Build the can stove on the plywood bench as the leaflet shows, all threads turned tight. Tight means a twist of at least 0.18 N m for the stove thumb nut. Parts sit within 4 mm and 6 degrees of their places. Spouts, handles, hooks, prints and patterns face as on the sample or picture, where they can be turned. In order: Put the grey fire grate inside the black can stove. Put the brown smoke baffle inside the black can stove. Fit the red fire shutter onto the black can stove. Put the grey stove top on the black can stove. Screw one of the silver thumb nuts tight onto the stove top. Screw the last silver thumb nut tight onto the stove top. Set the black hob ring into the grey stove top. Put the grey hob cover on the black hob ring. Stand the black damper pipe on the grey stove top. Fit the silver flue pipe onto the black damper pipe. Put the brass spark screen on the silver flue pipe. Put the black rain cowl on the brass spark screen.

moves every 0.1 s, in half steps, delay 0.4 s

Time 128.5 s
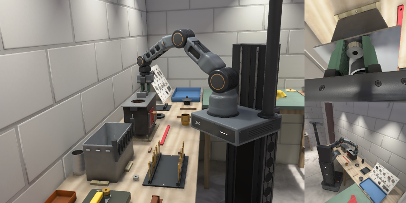C515 R485597665500600501595500469025e539514608

R500500500500602500500
R500500500500604500500
R502500501500606500500
R503500499500606500500
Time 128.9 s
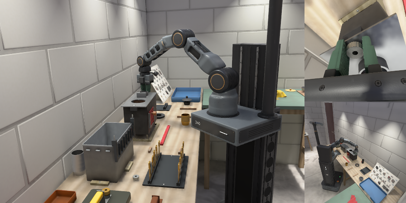C515 R485597665500600501578501437025e539514608

R501500498500606500500
R500500500500606500500
R500500500500604500500
R500500500502606501500
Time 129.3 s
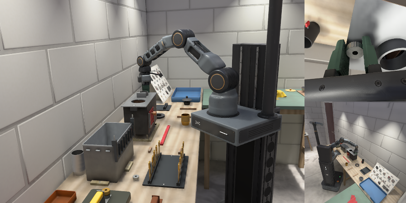C515 R485597665500600500512500401025e539515608

R500500500502606501500
R501500498500604500500
R501500498500606500500
R499500497500606500500
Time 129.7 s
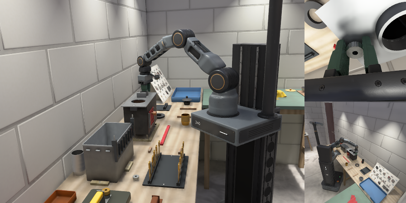C515 R485597665499600500439500421025e539514608

R499500497500604500500
R499500497500604500500
R498500499500604500500
R498500499500604500500
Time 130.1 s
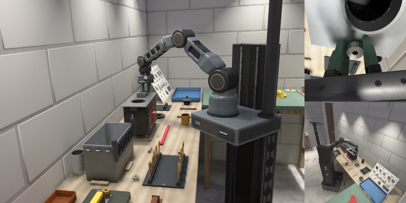C515 R485597665499600501401499487025e539514608

R498500499500606500500
R498500499500606500500
R498500499500606500500
R500500500500606500500
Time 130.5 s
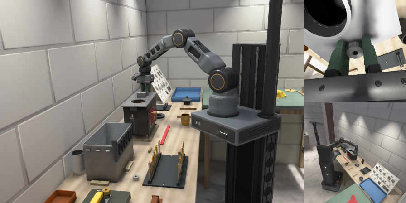C515 R485597665499600501420499560025e539514608

R500500500500606500500
R500500500500600500510
R500500500500580500508
R500500500500550500500
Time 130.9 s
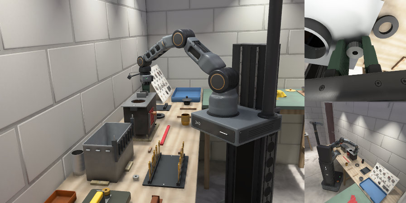C515 R485597665500600501486499599025e539514608

R500500500500510500500
R500500500500472500500
R500500500500434500500
R500500500500408500500
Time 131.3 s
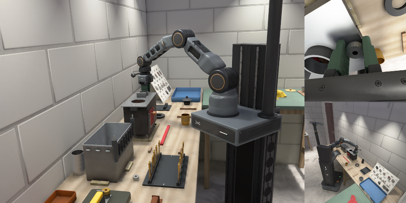C515 R485597665500600501548500588025e539514608

R500500500500398500500
R500500500500396500500
R501500498500394500500
R501500498500394500500
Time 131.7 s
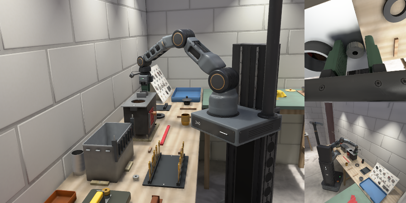C515 R485597665500600501521499598033e539514608

R500500500500394500500
R499500502500394500500
R500500500500394500500
R500500500500396500500
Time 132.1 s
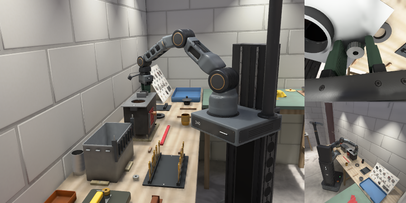C515 R485598665499600501447499584033e539514608

R500498500500396500500
R500500500500394500500
R500500500500394500500
R500500500500394500500
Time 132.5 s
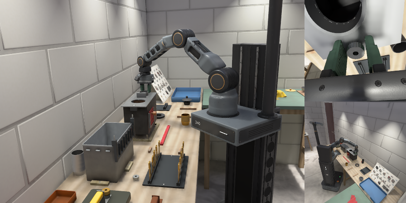C515 R485598665499600501403499522033e539514608

R500500500500394500500
R500500500500396500500
R500500500501396498500
R500500500501394498500
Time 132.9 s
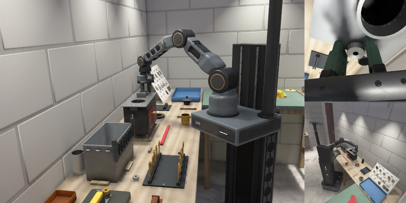C515 R485597665499600501415500447033e539514608

R501500498500394500500
R501500498500394500500
R500498500500396500500
R498500499500396500500
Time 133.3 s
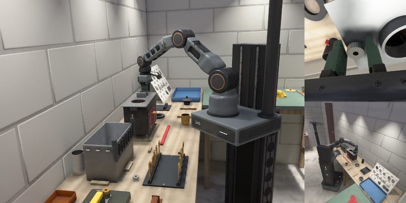C515 R485598665500600501477501403033e539514608

R500500500500394500500
R500500500500400500483
R500500500500422500500
R500500500500448500500
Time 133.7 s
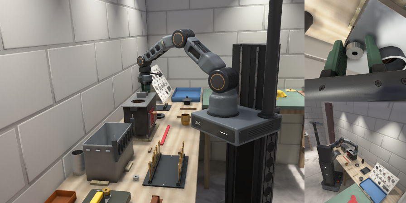C515 R485597665500600501552501414033e539514608

R500500500500474500500
hold
hold
hold
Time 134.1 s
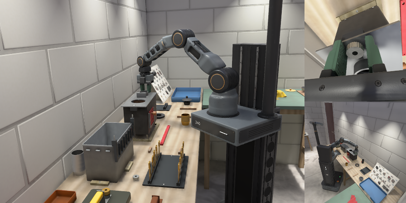C515 R485598665500600501593501463033e539514608

hold
R500500500500516500500
R500500500500538500500
R500500500500566500500
R500500500500590500500
R500500500500602500500
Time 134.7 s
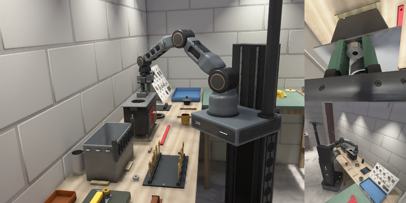C515 R485598665500600501595501470025e539514608

R500500500500606500500
R500500500500606500500
R500500500500606500500
R500500500500606500500
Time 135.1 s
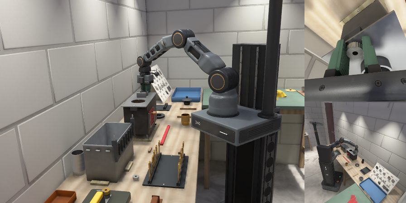C515 R485598665500600501572501431025e539515608

R500500500500606500500
R501500498500606500500
R501500498500604500500
R501500498500604500500
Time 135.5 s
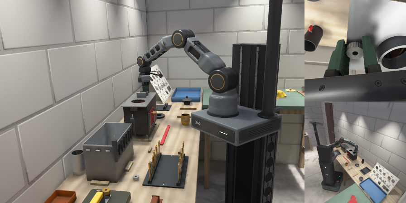C515 R485598665500600501503501400025e539515608

R501500498500604500500
R501500498500606500500
R501500498500606500500
R501500498500606500500
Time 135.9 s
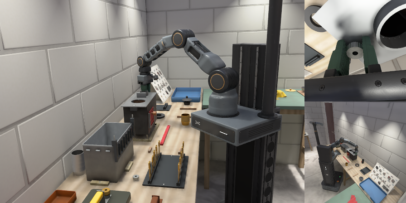C515 R485598665499600501431500427025e539515608

R501500498500606500500
R501500498500604500500
R500498500500606500500
R500498500500604500500
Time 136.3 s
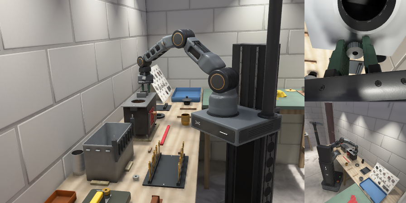C515 R485598665499600501400499496025e539514608

R500498500500604500500
R500498500500606500500
R500498500500606500500
R500498500500606500500
